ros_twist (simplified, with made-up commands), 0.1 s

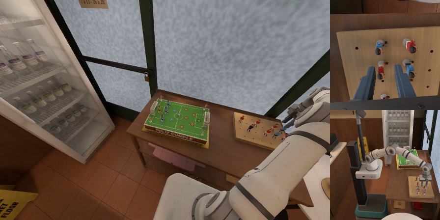R 669 -362 119, -1 1 -100, -100 -7 1, 29. Base. Camera -2 180 679, 64 26 -72, 38 -92 0

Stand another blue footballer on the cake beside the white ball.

twist: {linear: {x: 0.017, y: -0.053, z: -0.042}, angular: {x: 0.00, y: 0.01, z: -0.09}}
gripper: {position: 0.029}
cmd_vel: {linear: {x: 0.000, y: 0.000}, angular: {z: 0.00}}
